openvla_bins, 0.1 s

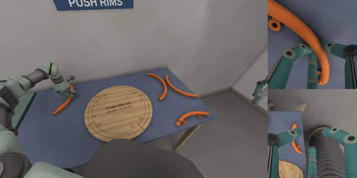R 549 45 435, 1 73 69, -23 67 -71, 46, tips 0 -32 147, 27 16 147, -27 16 147. L -478 58 742, -1 73 68, 100 -3 4, 9, tips 0 26 145, 5 -3 146, -5 -2 146. Base. Camera 569, 0 -73 -69

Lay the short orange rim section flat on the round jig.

128 128 128 128 128 128 84 128 128 128 128 128 128 128 128 128 128 123 123 128 128 128 51 128 128 128 128 128 128 128 128 128 128 128 128
